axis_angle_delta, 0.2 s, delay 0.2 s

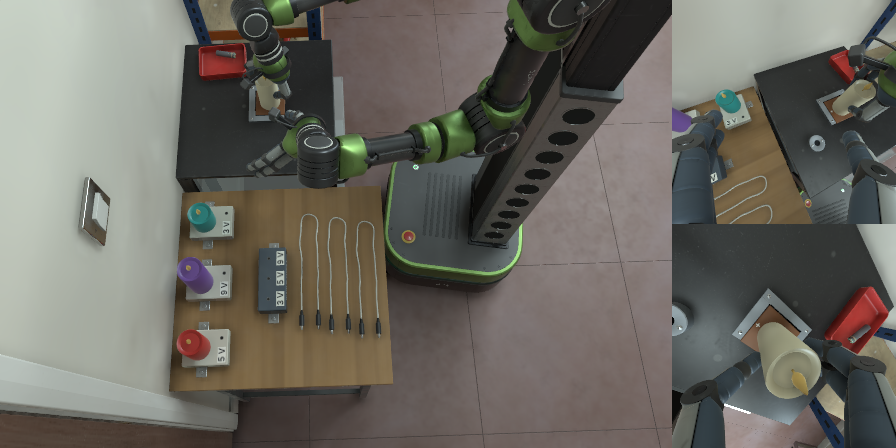R 568 56 969, 24 -16 -96, 80 -52 29, 44, tips 0 -31 145, 12 30 146, -12 29 146. L 503 259 1073, 64 -22 -74, -33 -95 0, 126, tips 0 75 145, 12 -74 147, -12 -74 146. Base. Camera 275 819 2139, 6 -35 -94, -99 -14 -2

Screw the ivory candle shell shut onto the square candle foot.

right position: 0.1 0.1 0.0; rotation: 0.00 0.00 -1.00 52.0; gripper: 2.9; thumb: 0.0 2.2 -0.6; index: 0.0 -1.7 -0.5; middle: 0.0 -1.7 -0.5
left position: 0.0 0.0 0.0; index: 0.0 0.0 0.0; middle: 0.0 0.0 0.0
base: 0.0 0.0 0.0
